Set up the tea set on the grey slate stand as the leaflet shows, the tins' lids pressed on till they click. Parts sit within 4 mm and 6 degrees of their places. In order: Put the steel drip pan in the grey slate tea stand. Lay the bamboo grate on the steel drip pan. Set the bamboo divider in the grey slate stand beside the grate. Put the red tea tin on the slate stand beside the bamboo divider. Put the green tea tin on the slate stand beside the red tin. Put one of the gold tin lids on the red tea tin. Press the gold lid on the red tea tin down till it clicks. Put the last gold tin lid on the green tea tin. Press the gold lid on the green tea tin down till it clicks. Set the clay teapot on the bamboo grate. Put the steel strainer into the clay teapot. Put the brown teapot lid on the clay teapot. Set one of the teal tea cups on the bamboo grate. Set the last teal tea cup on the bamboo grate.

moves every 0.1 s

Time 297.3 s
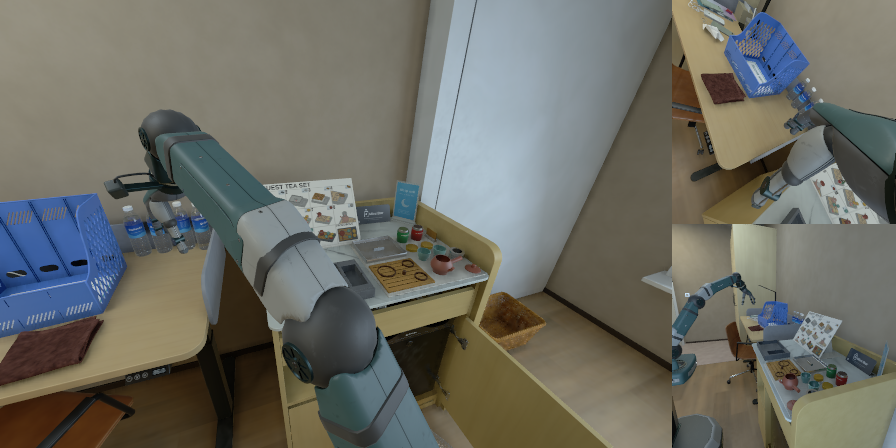C526 R411564364500600500424500566096t515488623i521606624m504606625e498555297 E485525

R507502502
B499500498
B498500491
R506501502 B496500481
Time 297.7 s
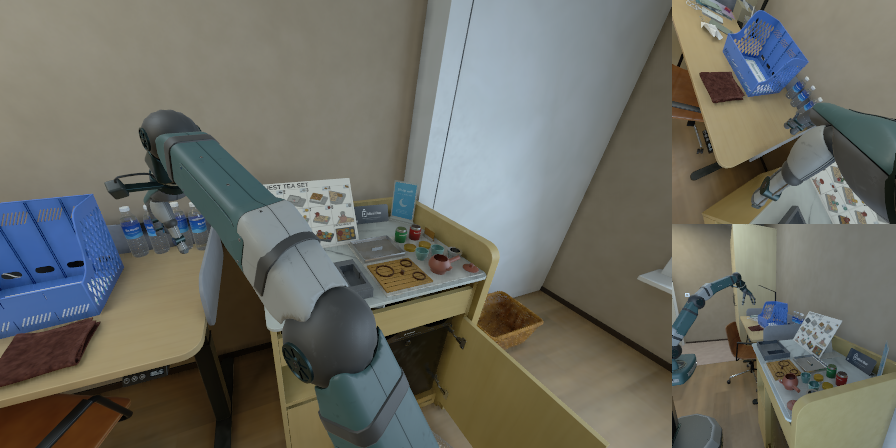C526 R412564365501600500424500566096t515488623i521606624m504606625e498555297 E485525

R506501501500500501500 B494500471
R507501503 B492500463
B491500454
B489501446
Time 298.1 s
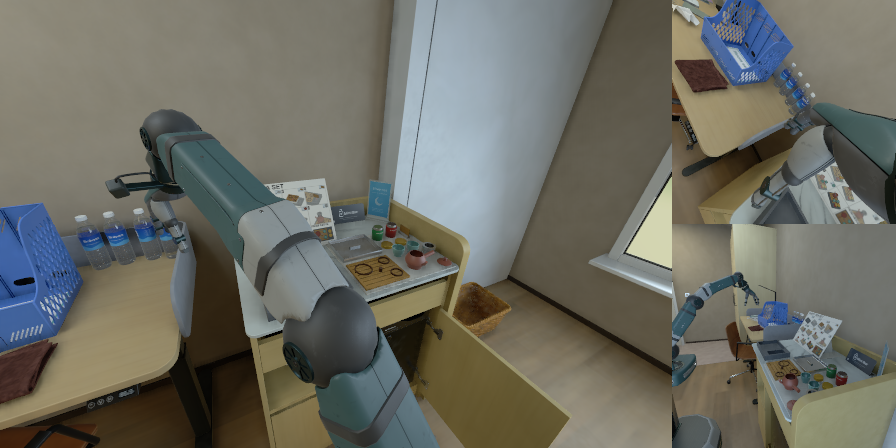C525 R412564365500600500425500566096t515488623i521606624m504606625e499555298 E485525

R509502505 B487501438
B486501433
R515501510 B485501428
R516502513 B485501422
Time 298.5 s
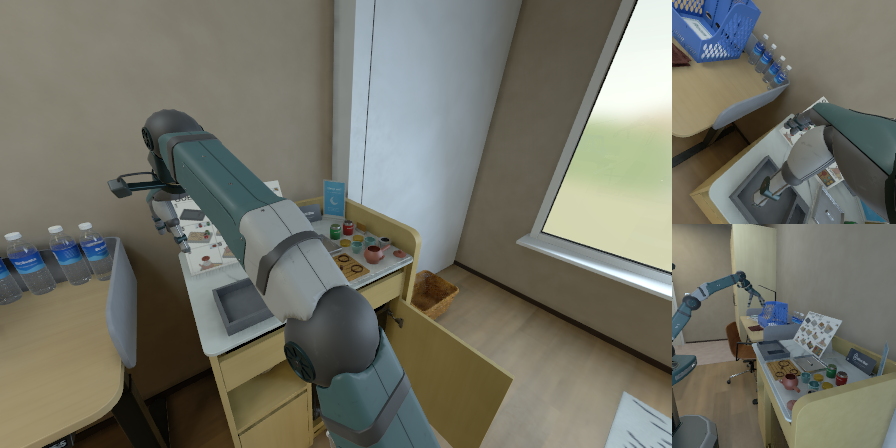C525 R413564366501600501425500566096t515488623i521606624m504606625e500554299 E485525

B484501418
B483501416
B482501414
R513502510 B481502412
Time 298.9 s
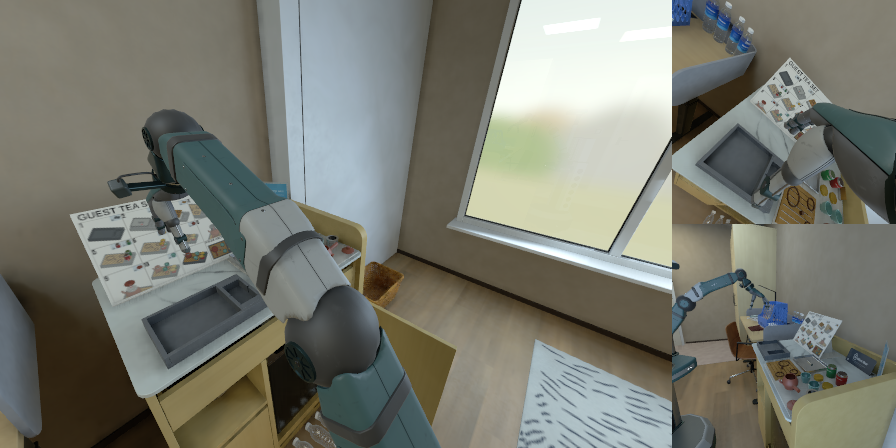C525 R413564366501600501425500566096t515488623i521606624m504606625e500554299 E485525

B480502411
B482502416
B484502420
B485502423
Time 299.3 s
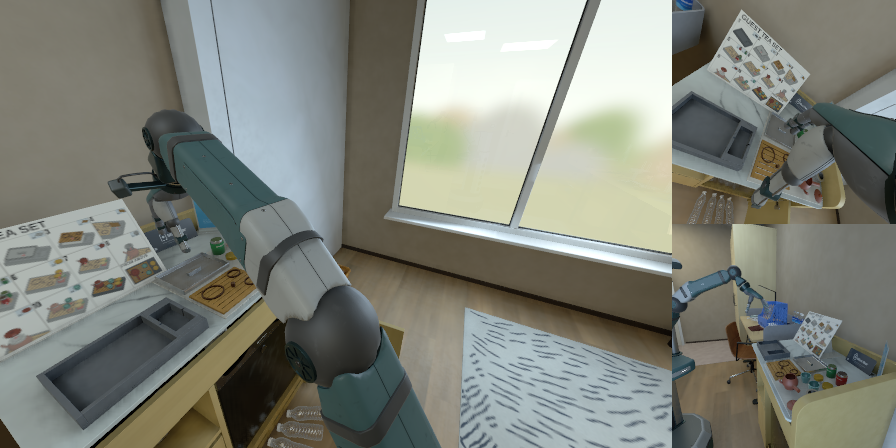C525 R413564366501600501425500566096t515488623i521606624m504606625e501554299 E485525

B485502428
B486501434
B488501441
B490501447
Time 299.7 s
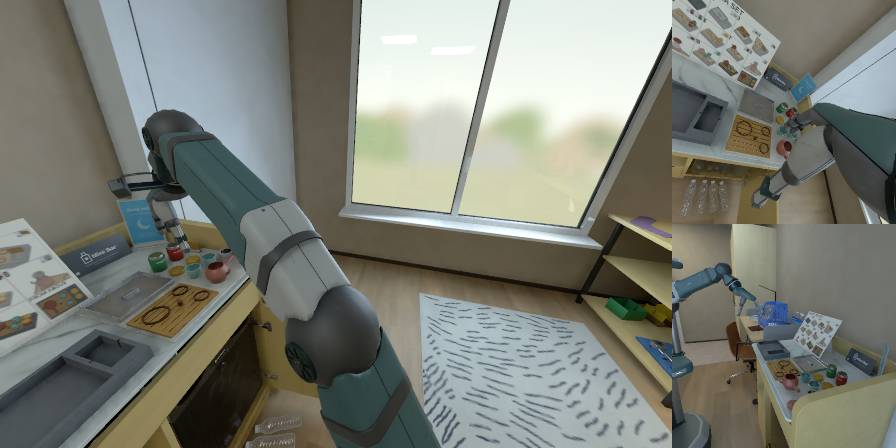C525 R413564366501600501425500566096t515488623i521606624m504606625e501554299 E485525

R513502511 B491501454
B493501464
B494501473
R512502510 B496501482
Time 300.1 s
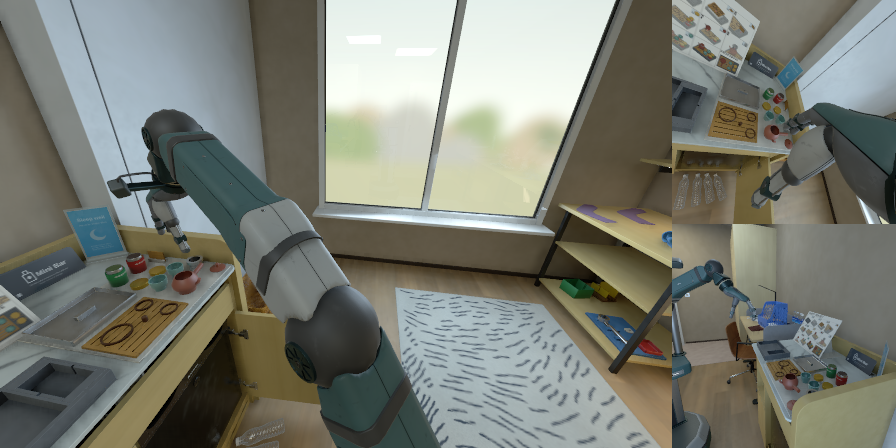C525 R413564366501600501425500566096t515488623i521606624m504606625e501554299 E485525

B498501491
B504501498
R506504508 B514501501
B525501500
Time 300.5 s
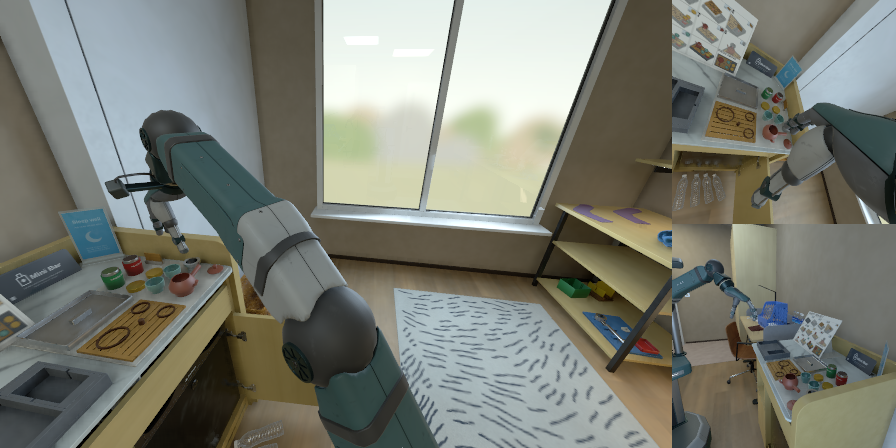C525 R412564365501600501425500566096t515488623i521606624m504606625e503555300 E485525

B535501496
B544500493
B552500493
B559500495
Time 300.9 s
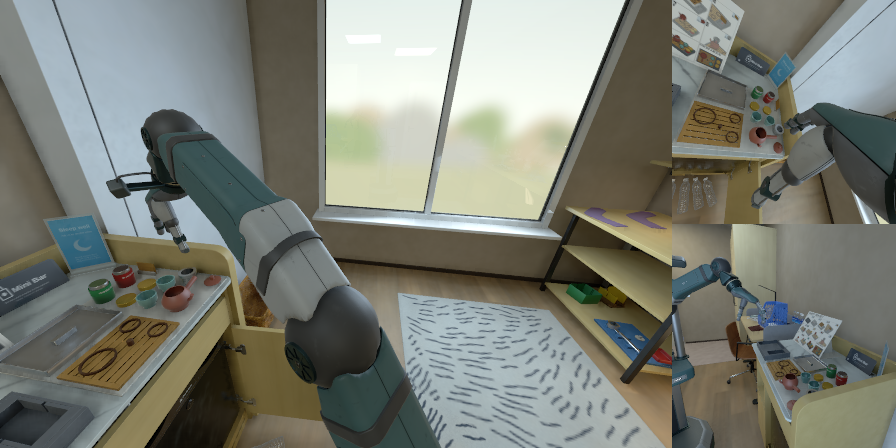C525 R413564365501600501425500566096t515488623i521606624m504606625e503554297 E485525

B564500496
B568499496
B571499496
B571499497
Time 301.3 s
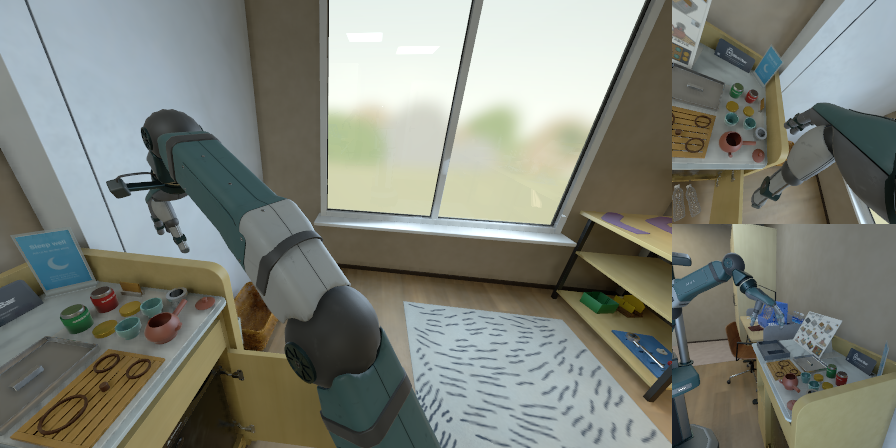C525 R413564365501600501425500566096t515488623i521606624m504606625e503554296 E485525

B569499498
B565499499
B560499500
B554499500
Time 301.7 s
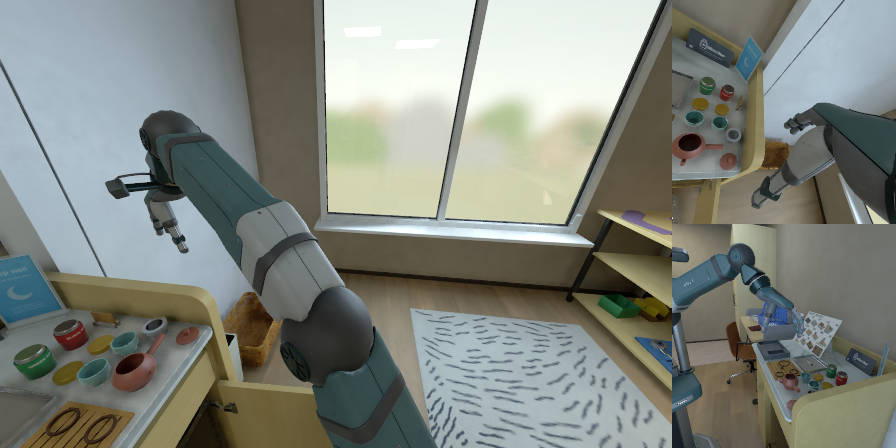C526 R409563366498600500425499566096t515488623i521606624m504606625e491556295 E485525

B546499501
B537499503
B526499502
B515499502
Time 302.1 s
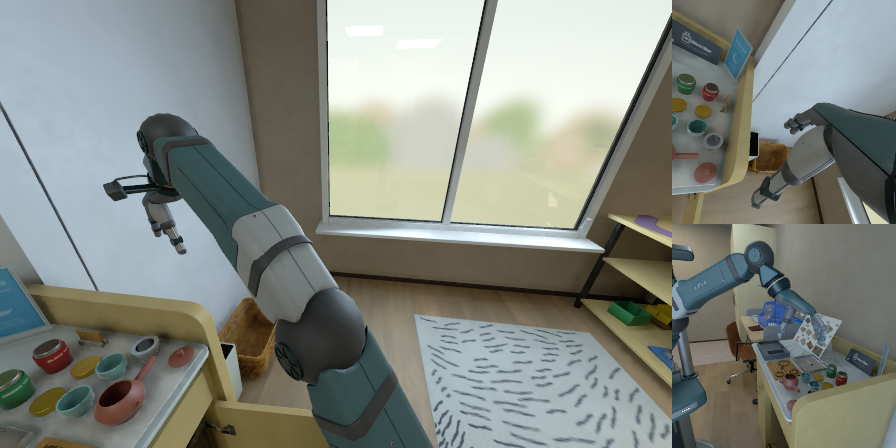C525 R408564366499600500424500565096t515488623i521606624m504606625e491557299 E485525

hold
hold
hold
hold
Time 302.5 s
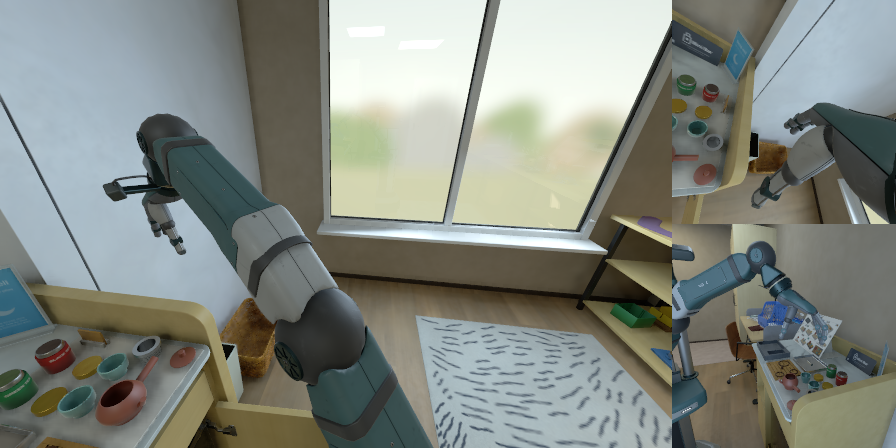C525 R409564366500600500424500565096t515488623i521606624m504606625e491557300 E485525

hold
hold
B500500500
E511503
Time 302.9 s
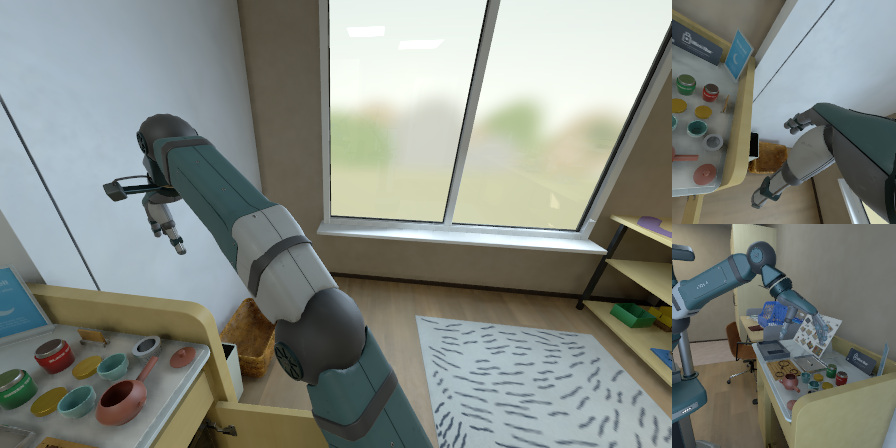C525 R409564366500600500424500566096t515488623i521606624m504606625e492557300 E485525

E535509
E567517
E601526
E629533
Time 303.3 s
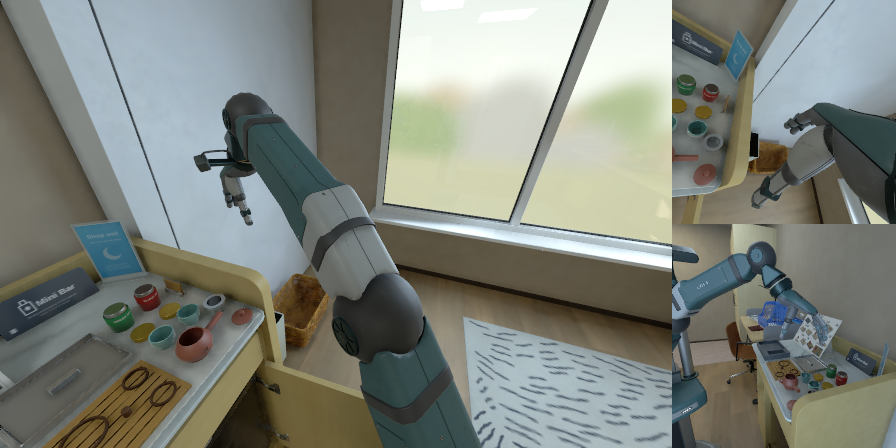C529 R440563382500600500440500580096t515488623i521606624m504606625e507556300 E497529

E649538
E658541
E656540
E643537
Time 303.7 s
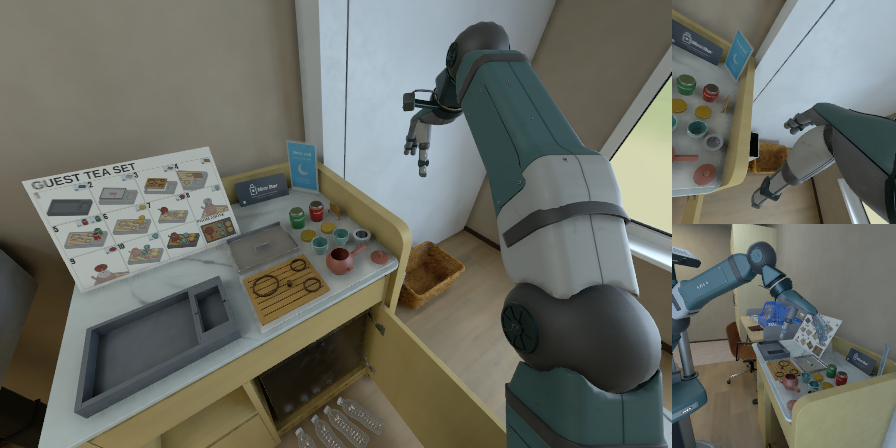C539 R554559381500600500507500600096t515488623i521606624m504606625e551552276 E538539

E620531
E588523
E552513
hold
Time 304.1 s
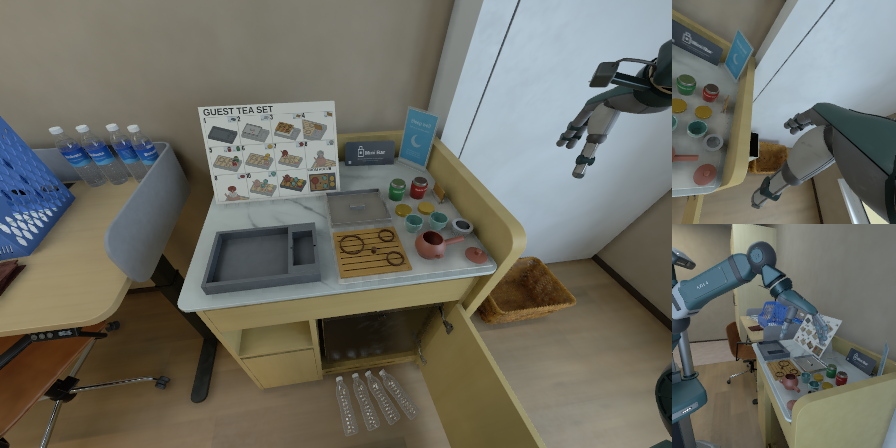C544 R605557351500600500542500591096t515488623i521606624m504606625e564550253 E559544

hold
hold
hold
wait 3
R500496500e500496500
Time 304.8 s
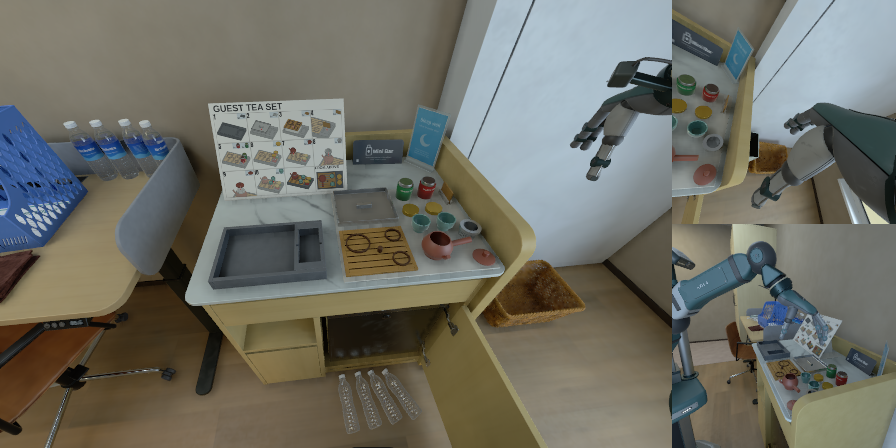C545 R607557349500600500544500590096t515488623i521606624m504606625e564550252 E560545

R500490500e500490500
R500483500e500483500
R500478499e501480501
R500473500e503482505
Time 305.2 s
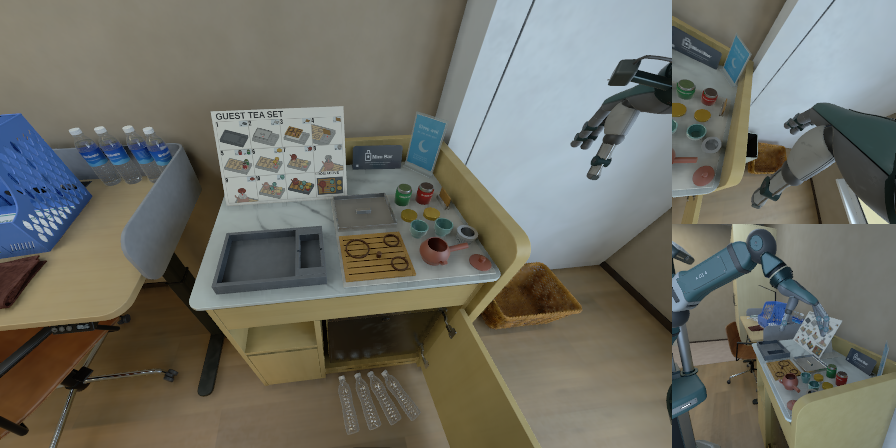C545 R607556349500600500544500590096t515488623i521606624m504606625e565551253 E560545

R500473500e503482505
R501476500e501480502
R500478499e500478500
R500478499e500478500
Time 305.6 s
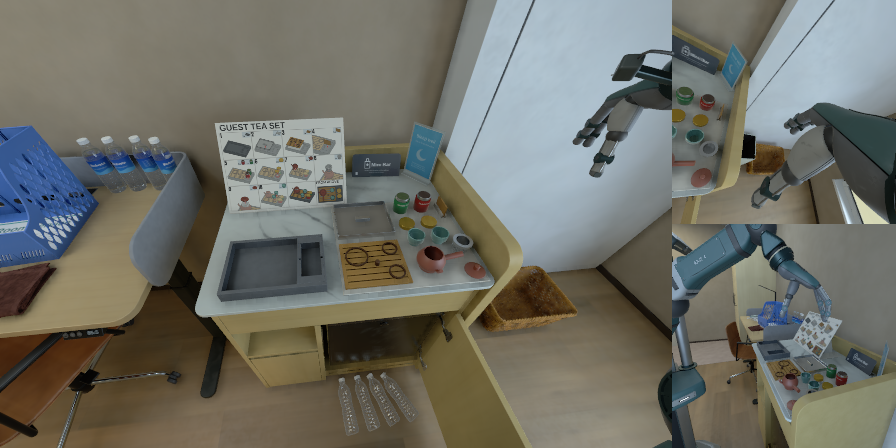C545 R607555349500600500544500590096t515488623i521606624m504606625e565552254 E560545

R500478500e500478500
R500479500e500478500
R500479500e500478500
R500478500e500479500
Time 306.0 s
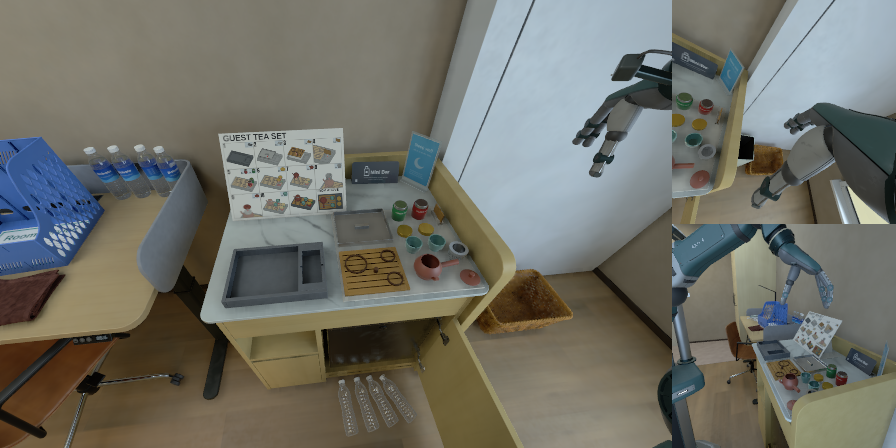C545 R607555349500600500544500590096t515488623i521606624m504606625e565553254 E560545

R500479500e500478499
R501479500e500478499
R500478499e500478500
R500480499e499478499
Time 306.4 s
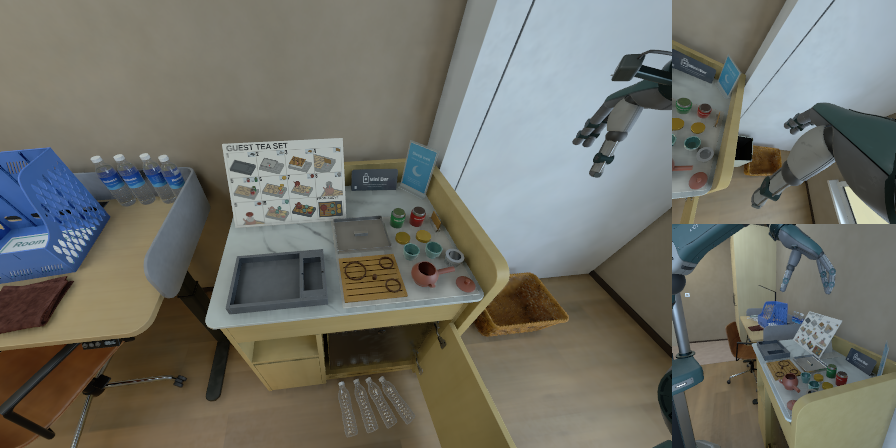C545 R607555349500600500544500590096t515488623i521606624m504606625e565552254 E560545

R500484500e497475495
R500491500e497480494
hold
hold
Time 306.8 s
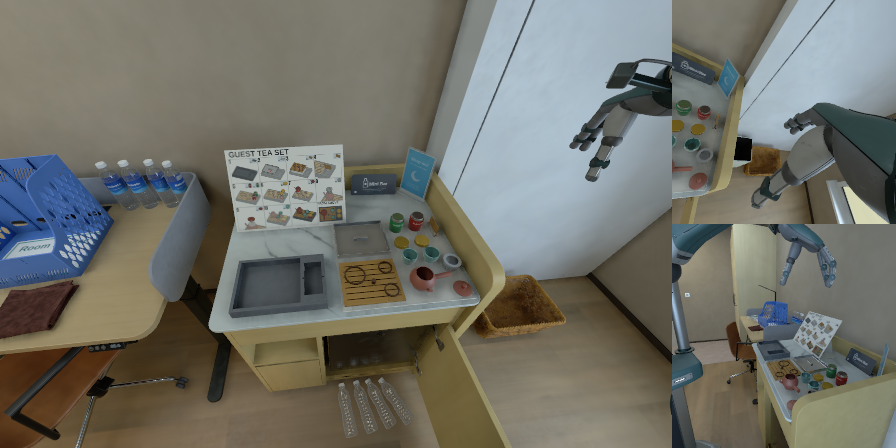C545 R607557349500600500544500590096t515488623i521606624m504606625e564550252 E560545

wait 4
Ri501500500
Ri502500500m501500500
Rm502500500
Ri502500500
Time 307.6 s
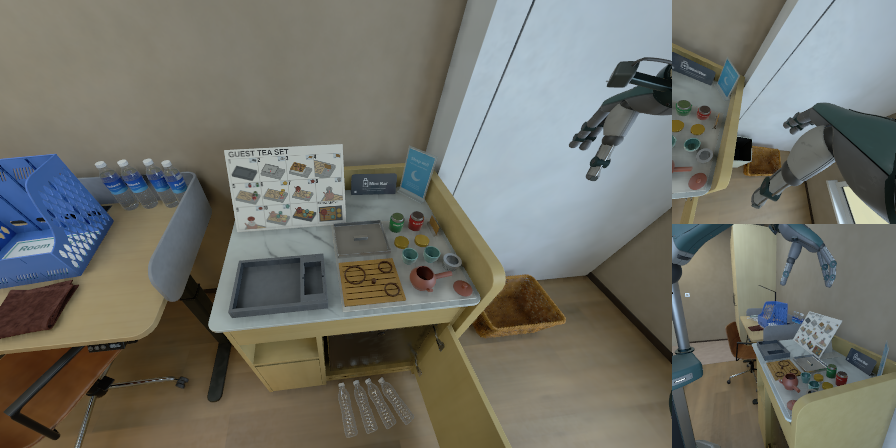C545 R607557349500600500544500590096t515488623i523605624m506606625e564550252 E560545

hold
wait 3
R494506503500499500500t500511501i500485501m500488500
R487514508500497500500
R477523513500495500500t500513501i500487500m500488500
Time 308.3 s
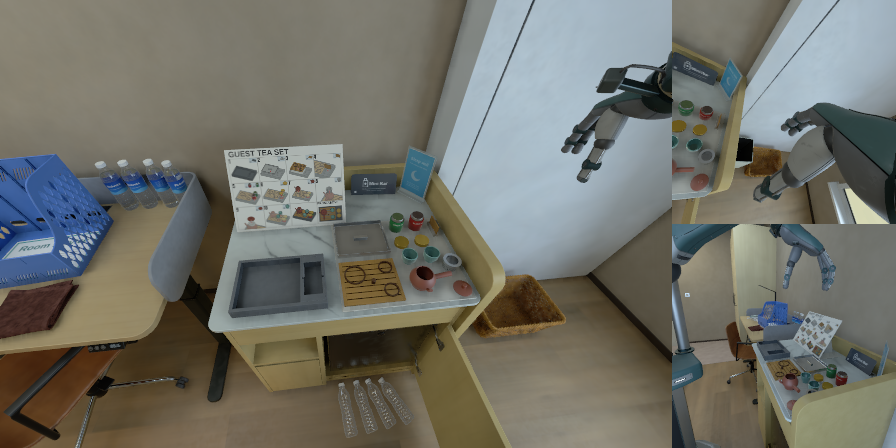C545 R605559350500600500543500590091t515493624i524597626m506601625e563549251 E560545

R471529517500494500500t500512500i500490500m500488500
R467534520500493500500t500512500i500488500m500488500
R465535521500493500500t500512500i500488500m500488500
R464537521500493500500t500511500i500489500m501488500
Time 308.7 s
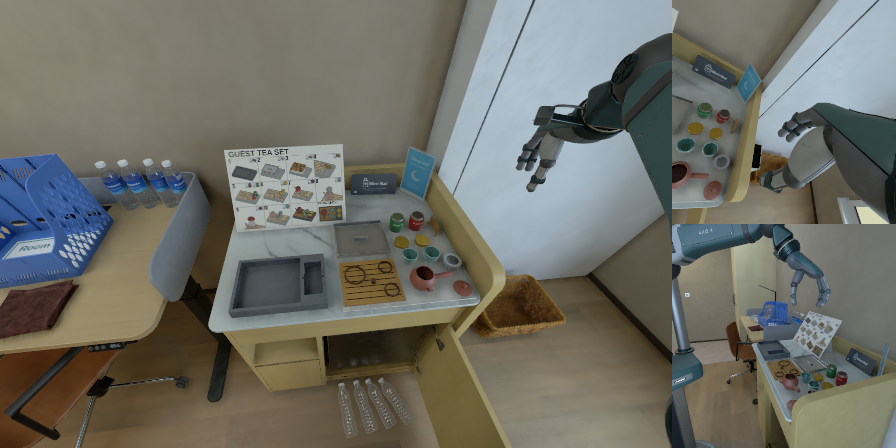C545 R594571357500600500535500594061t515508624i524582626m506586625e558547250 E560545

R464537521500493500500t500511500i500488500m501488500
R464536521501493500500t500510500i500495500m500488500
R464536521501493500500t500509500i500494500m500495500
R463536521500493500500t500503500m500495500
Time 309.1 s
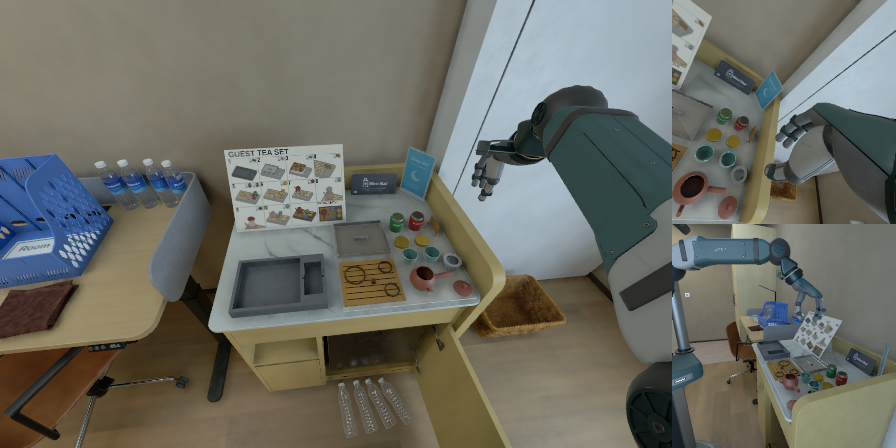C545 R578589367500600500524500597035t515521625i524571626m506571625e554548253 E560545

R463537521500493500500t500503500
R464537522500493500500t500502499i500498499m500497499
R464536521500494500500t501509498i499495499m500495498
R464536521500494500500t500502500i500501500m499500500
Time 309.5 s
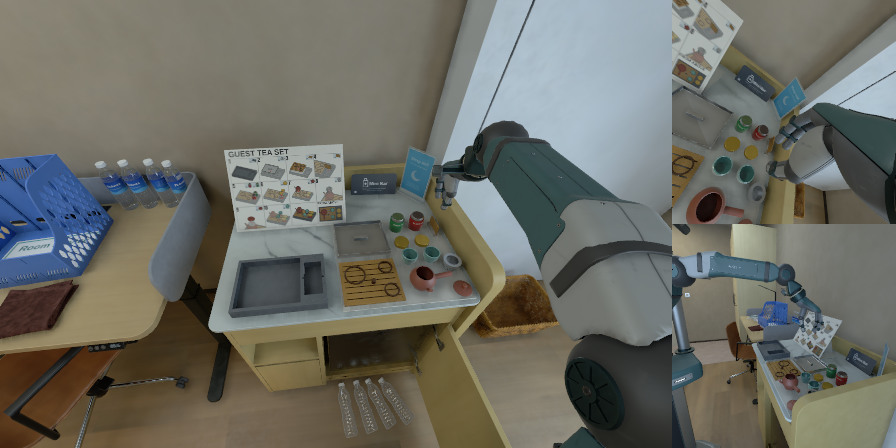C545 R563604376500600499514501599027t515526624i524567625m507567625e550552260 E560545

R463537521501494500500i500501501m500501501
R463537521501494500500
R464537521500494500500i500501500
R464536521500494500500
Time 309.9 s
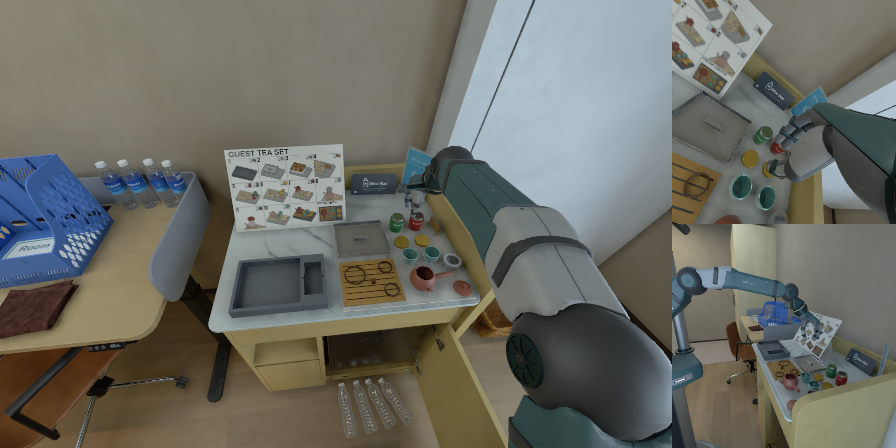C545 R548619385500600499505501600027t515526624i524568626m506568626e546559268 E560545

R464536521501495500500
R464536521501495500500
R464536520500495500500
R466535520500495500500
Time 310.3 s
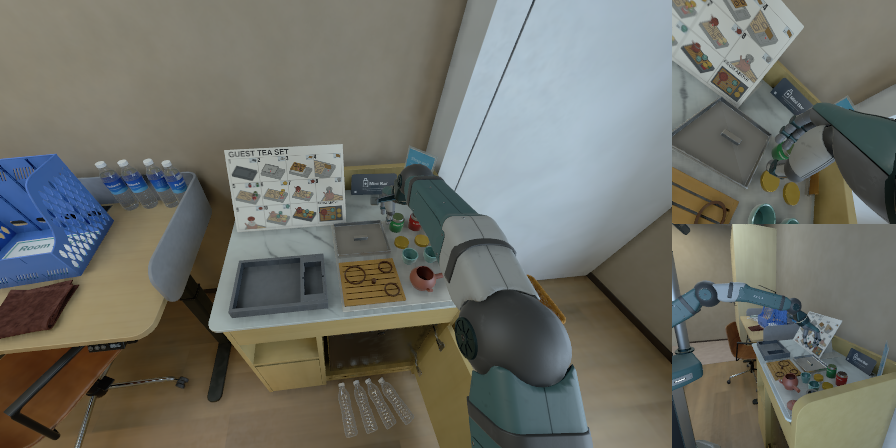C545 R534634394500600499497501600028t515526624i524568625m507568626e541571278 E560545

R469532518501496500500
R472528516501496500500
R476524514500497500500
R481519511500497500500
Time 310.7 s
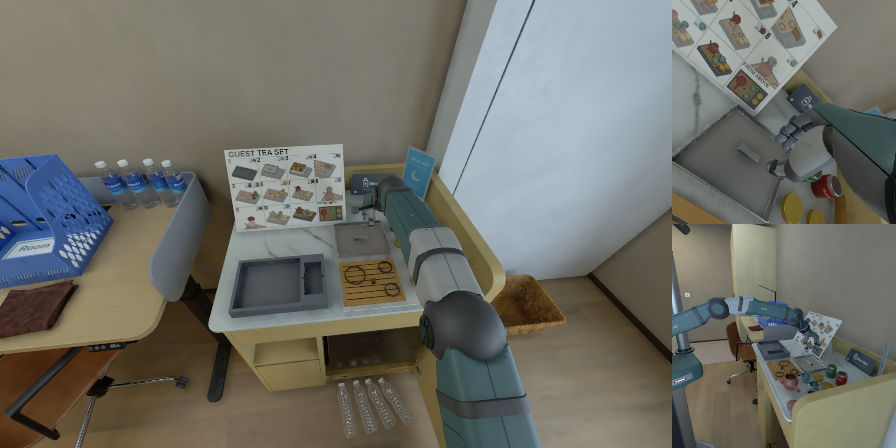C545 R522647401500600499491501600028t515526624i524568625m507568626e536585285 E560545

R487514507
R493507503
R497502501
hold
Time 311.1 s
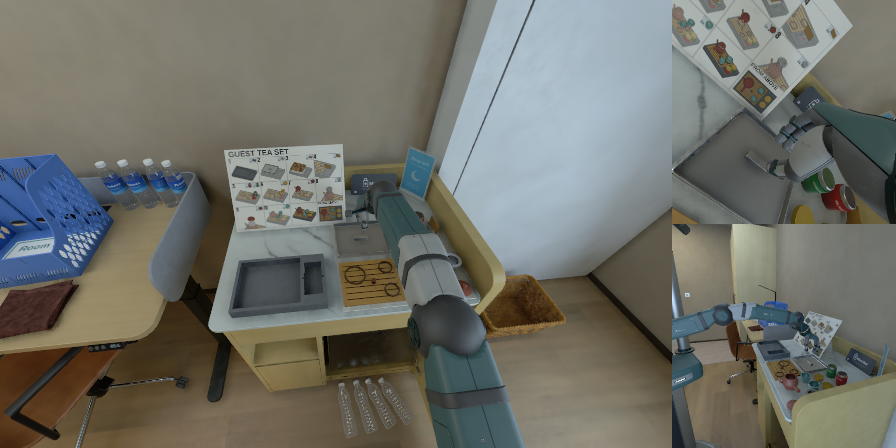C545 R519651403500600499490501599028t515526624i524568625m507568626e535590287 E560545

hold
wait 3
R500499499
hold
R500499500
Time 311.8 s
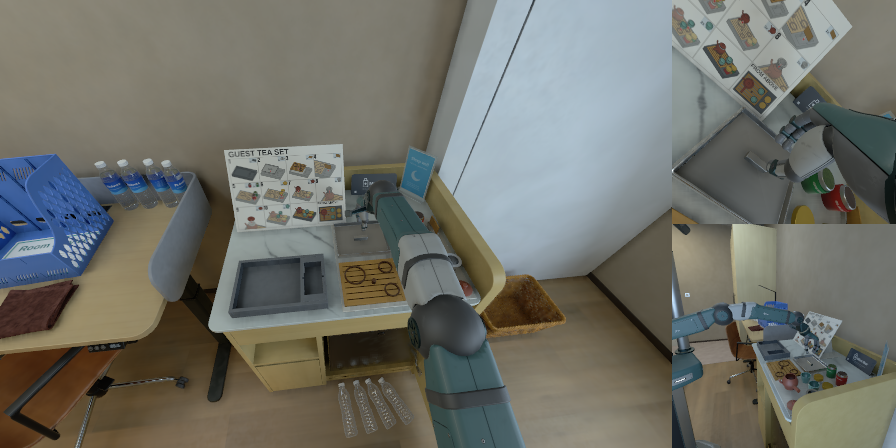C545 R519650403500600500490500599028t515526624i524568625m507568626e534590287 E560545

hold
hold
R500508500
R500516501
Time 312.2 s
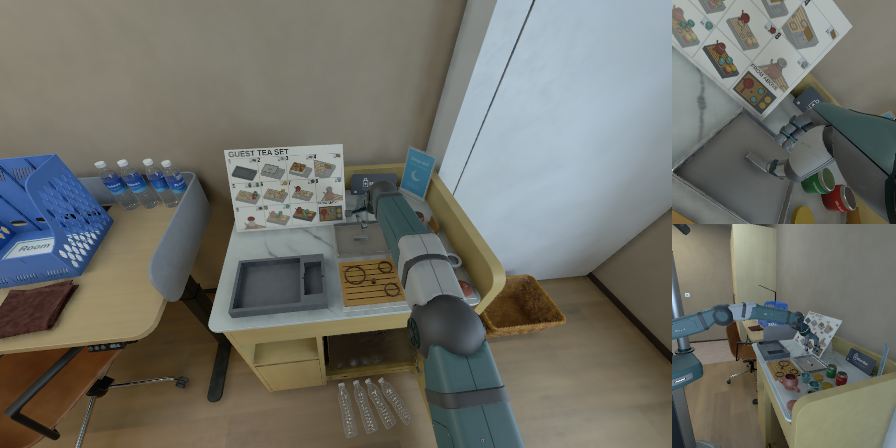C545 R519651403500600500490500599028t515526624i524568625m507568626e534591287 E560545

R500523502
R500524502
R500525501501500500500
R500523501
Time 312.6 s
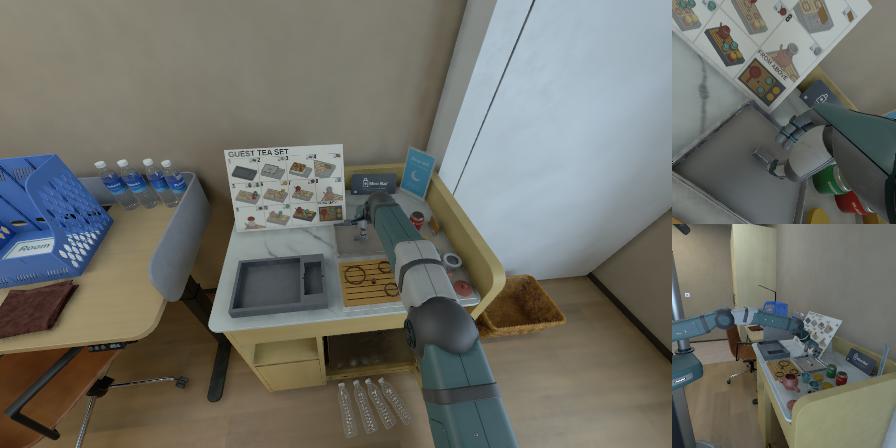C545 R519661404500600500490500599028t515526624i524568625m507568626e534595289 E560545

R500519500
R500514500t500505500i500495500m500494500
R500508499
Rt500505500i500495500m500494500
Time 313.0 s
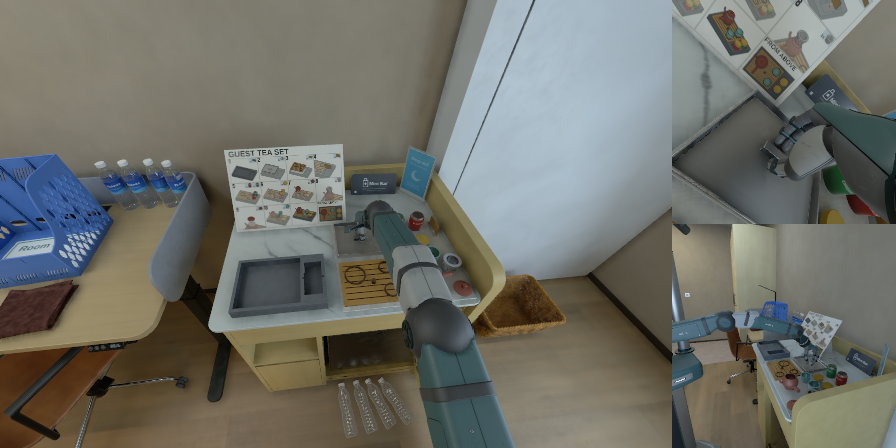C545 R518668404500600500490500599021t515529624i524565625m507564626e534598289 E560545

R500501500t500504500i500495500m500494500
Rt500504500i500495500m500494500
Rt500504500i500495500m500494500
Rt499500500i500495500m500499500
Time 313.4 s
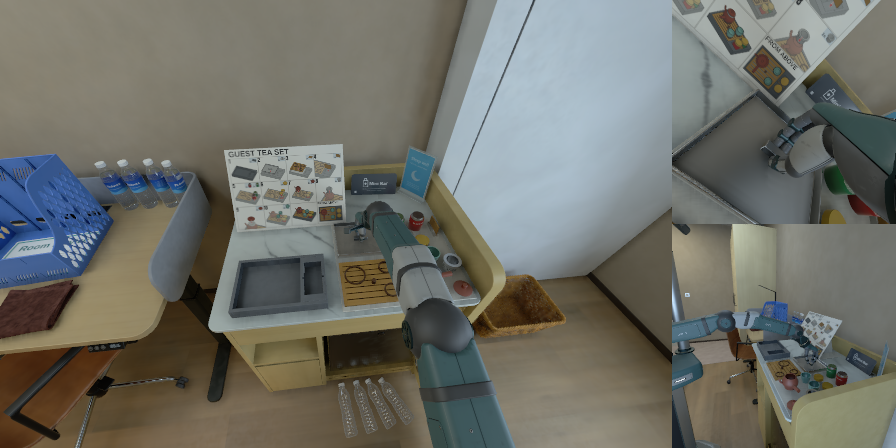C545 R518668404500600500490500599012t515532625i524560626m507559626e534598289 E560545

Rt500499500i500495500
Rt500504499i500498499m500496498
Rt501512497i499497498m499493497
Rt502519494i499495497m499491496
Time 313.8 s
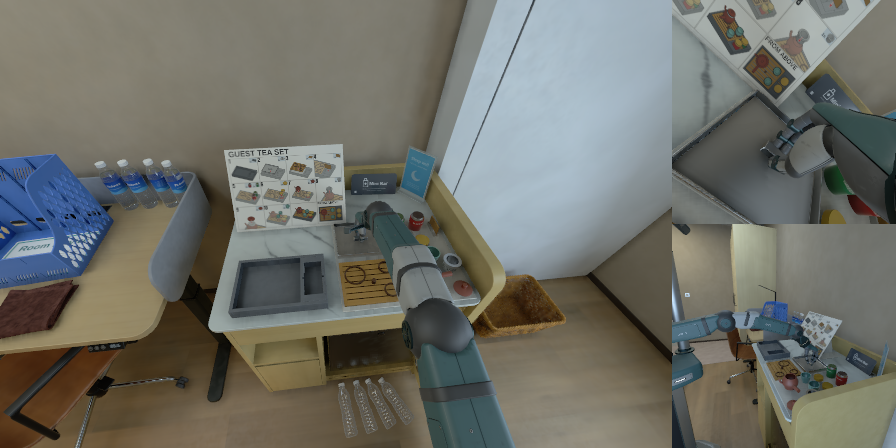C545 R518668404500600500490500599011t515532625i524557625m507557626e534598289 E560545

Rt502520493i498493497m499491496
hold
R500498499t501518494
R500491498
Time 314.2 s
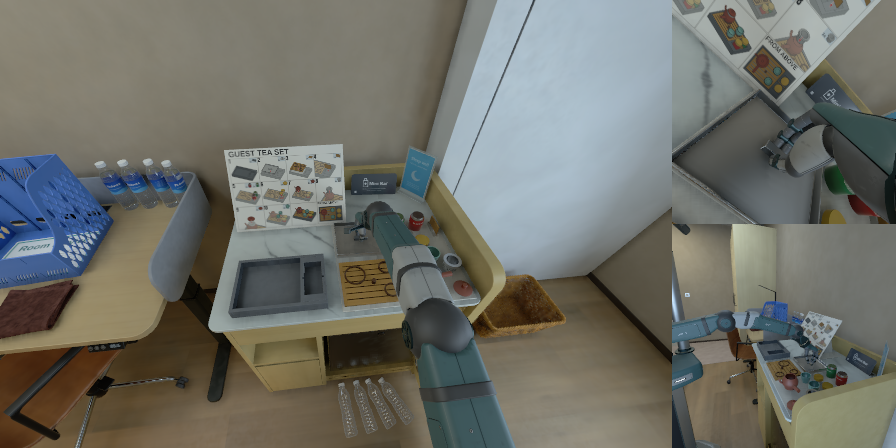C545 R518668404500600500490500599009t515534624i523558625m506557626e534598289 E560545

R500482496t501517494
R501477491
R501476486
R501480486
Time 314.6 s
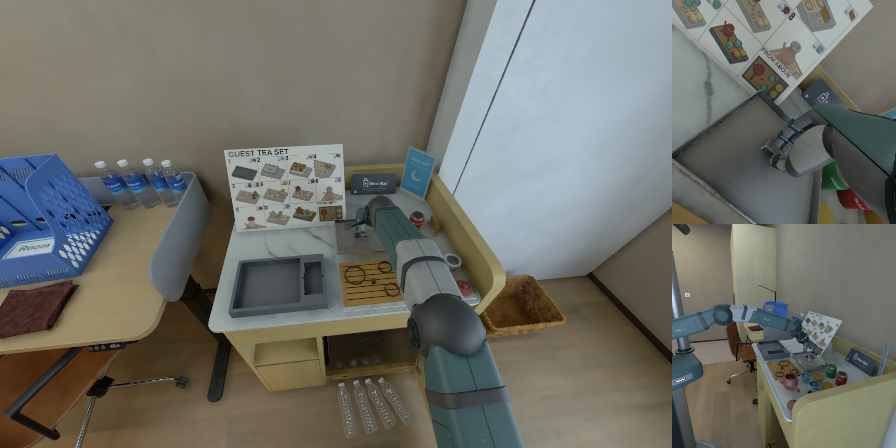C545 R519660401500600501490499599009t515534624i523558625m506557626e534588286 E560545

R500485488
hold
R500497498
hold
